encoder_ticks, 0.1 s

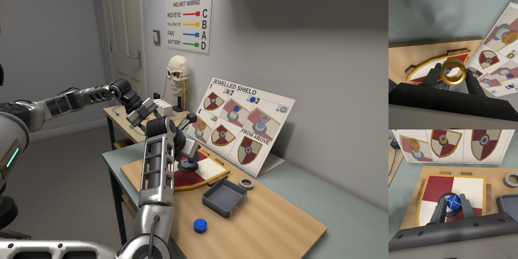R joints 69 12 -58 94 -136 81 33, 551 52 90, 58 38 -72, 56 -83 1, 32. L joints 72 66 -56 120 -102 69 150, 483 209 116, 57 -36 -74, 82 24 51, 57. Torso joints 240. Base. Camera 315 -498 471, 36 83 -43, 92 -39 3
2832,2186,1385,3120,497,2965,2424,32,2862,2798,1409,3416,884,2829,3759,57,240,0,0,2048

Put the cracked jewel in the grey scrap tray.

2832,2241,1407,3150,499,2989,2446,22,2862,2798,1409,3416,884,2830,3760,47,240,0,0,2048
